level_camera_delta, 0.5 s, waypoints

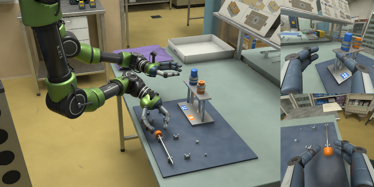R 53 676 907, 21 50 -84, -97 0 -24, 33, tips 0 -26 145, 12 25 147, -12 25 147. L 157 578 1206, 96 0 -27, -27 0 -96, 45, tips 0 31 145, 12 -30 146, -12 -30 146. Base. Camera 735, -1 50 87, 100 2 0

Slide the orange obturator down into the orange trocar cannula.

R500526500500501501489t500505500i500493500m500493500 L499499500500500500501t500500500i500500500m500499500 B500500500
